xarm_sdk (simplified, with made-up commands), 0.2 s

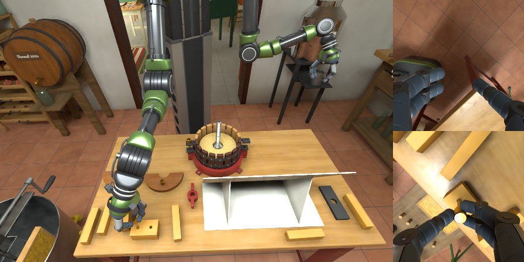R 520 -577 104, 0 -4 -100, -44 90 -4, 7, tips 0 -13 145, 12 11 146, -12 12 147. L 382 498 214, 0 1 -100, 100 8 0, 40, tips 0 29 146, 12 -27 147, -12 -28 147. Base. Camera 858 -521 730, -64 36 -68, 52 85 -3
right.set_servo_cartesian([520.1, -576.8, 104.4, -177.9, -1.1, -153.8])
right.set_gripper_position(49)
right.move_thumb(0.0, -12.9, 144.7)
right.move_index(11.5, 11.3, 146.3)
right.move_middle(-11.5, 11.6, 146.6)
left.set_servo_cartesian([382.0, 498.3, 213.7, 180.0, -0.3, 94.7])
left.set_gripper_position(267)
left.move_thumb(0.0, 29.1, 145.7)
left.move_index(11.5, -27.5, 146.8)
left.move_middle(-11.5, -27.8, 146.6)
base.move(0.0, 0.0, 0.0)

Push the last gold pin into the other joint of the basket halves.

right.set_servo_cartesian([520.1, -576.4, 115.8, -177.9, -1.1, -153.8])
right.set_gripper_position(0)
right.move_thumb(0.0, -2.1, 140.0)
right.move_index(11.5, 2.4, 142.7)
right.move_middle(-11.5, 1.5, 142.8)
left.set_servo_cartesian([381.7, 498.5, 213.7, 180.0, -0.2, 94.7])
left.set_gripper_position(270)
left.move_thumb(0.0, 29.3, 145.7)
left.move_index(11.5, -27.8, 146.9)
left.move_middle(-11.5, -27.7, 146.7)
base.move(0.1, 0.1, 0.0)
